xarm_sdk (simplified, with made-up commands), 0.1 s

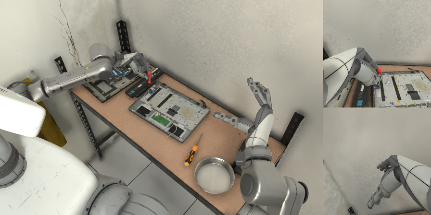R 470 -319 396, 59 80 -10, 76 -51 40, 104, tips 9 -10 133, 25 112 135, 7 113 135, -11 113 131. L 731 83 121, -1 -60 -80, -100 5 -3, 1, tips 17 -38 134, 18 -63 137, 7 -48 69, -11 -36 71. Camera -41 -362 951, 57 29 -77, 40 -92 -5
right.set_servo_cartesian([470.2, -318.6, 395.8, 104.4, -65.5, 130.6])
right.set_gripper_position(850)
right.move_thumb(8.8, -9.9, 133.1)
right.move_index(24.9, 112.2, 134.9)
right.move_middle(6.5, 112.7, 135.3)
right.move_ring(-11.4, 113.1, 131.4)
left.set_servo_cartesian([731.0, 82.6, 121.2, -178.1, -37.2, -94.1])
left.set_gripper_position(7)
left.move_thumb(16.6, -38.3, 133.8)
left.move_index(17.5, -63.1, 136.9)
left.move_middle(6.9, -47.5, 68.5)
left.move_ring(-10.9, -36.4, 71.0)

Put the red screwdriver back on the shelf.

right.set_servo_cartesian([470.2, -318.7, 395.7, 104.3, -65.4, 130.6])
left.set_servo_cartesian([735.7, 85.4, 124.2, -178.1, -37.7, -113.6])
left.set_gripper_position(0)
left.move_thumb(22.1, -56.5, 128.0)
left.move_index(20.9, -41.0, 128.2)
left.move_middle(6.8, -47.5, 68.9)
left.move_ring(-11.0, -37.1, 70.2)
